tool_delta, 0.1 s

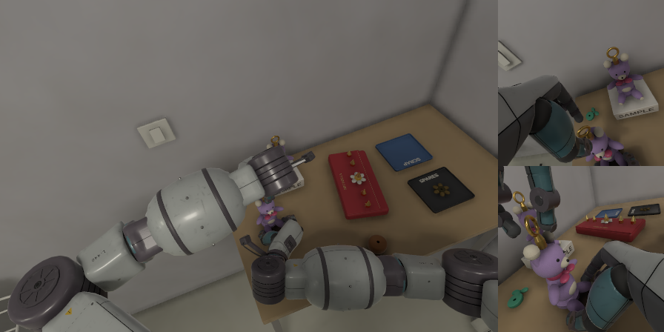R -60 854 452, -36 71 61, 86 -1 52, 38, tips 23 18 153, 22 99 154, 9 55 79. L -82 703 485, 1 100 0, 59 0 -81, 19, tips 21 -30 154, 23 -86 155, 9 -54 93. Base. Camera 872, -13 76 63, 99 16 0

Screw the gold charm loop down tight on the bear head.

R500500501500500500485t501522496i502478497m500500500 L500500502500500490499t500498500i500502500m500500499 B500500500
